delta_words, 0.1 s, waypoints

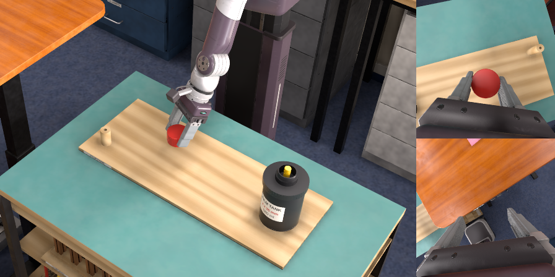R -376 1028 1852, -27 92 -28, -54 9 83, 94. L -16 1252 1280, -36 91 -20, -48 0 88, 55. Base. Camera 2212, 4 70 71, 100 -5 0

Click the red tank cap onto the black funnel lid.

R right 0 tipaway 0 L right 120 up 55 near 71 ccw 18 close 10 B500500501
